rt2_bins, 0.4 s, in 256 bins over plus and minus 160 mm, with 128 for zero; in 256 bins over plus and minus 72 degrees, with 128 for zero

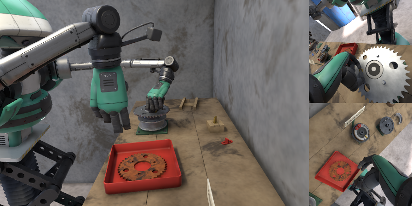R 449 -310 1059, 0 65 -76, -1 -76 -65, 39, tips 16 19 124, 24 74 125, 6 73 125, -10 40 66, -22 39 60. L 557 67 911, 1 0 -100, 76 65 0, 2, tips 17 -34 106, 18 -57 108, 6 -45 63, -10 -42 56, -22 -41 51. Base. Camera 496 -802 1249, 6 95 -32, 99 -9 -7

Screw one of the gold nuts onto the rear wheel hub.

0 128 128 128 128 128 128 151 128 128 128 128 128 128 128 128 128 128 128 128 128 128 128 129 128 128 128 128 139 248 127 134 131 127 121 131 128 128 128 128 128 128 128 128 128 128 128 128
